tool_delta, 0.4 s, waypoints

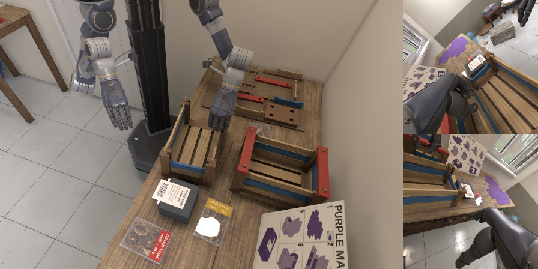R -245 633 581, 0 100 0, 44 0 -90, 96, tips 15 -12 123, 21 106 124, 4 106 125, -13 107 122, -28 104 102. L 88 623 550, -2 100 0, 39 1 92, 17, tips 15 -31 125, 21 -62 126, 4 -63 125, -13 -63 122, -27 -65 109. Base. Camera 826, 5 78 62, 100 -6 0

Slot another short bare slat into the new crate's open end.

R500500500500500500500 L460643505499499502499t500500500i500500500m500500500r500500500l500500500 B500500500
